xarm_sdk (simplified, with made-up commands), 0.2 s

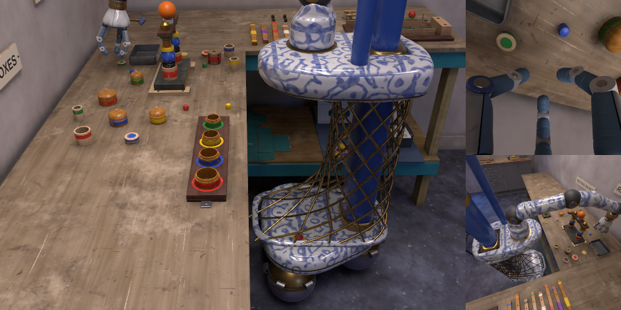R 727 -116 921, 19 15 -97, 3 99 15, 41, tips 0 -29 146, 25 14 146, -25 14 146. Base. Camera 271 1449 1517, 3 -83 -55, -100 -2 -2
arm.set_servo_cartesian([726.9, -116.3, 921.0, 170.9, 10.7, 176.3])
arm.set_gripper_position(247)
arm.move_thumb(0.0, -28.9, 146.3)
arm.move_index(24.7, 14.1, 146.2)
arm.move_middle(-24.9, 14.1, 146.2)
base.move(0.0, 0.0, 0.0)

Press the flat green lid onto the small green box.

arm.set_servo_cartesian([727.5, -159.7, 903.5, 170.9, 11.1, 178.0])
arm.set_gripper_position(250)
arm.move_thumb(0.0, -29.1, 146.4)
arm.move_index(25.0, 14.2, 146.3)
arm.move_middle(-25.2, 14.2, 146.3)
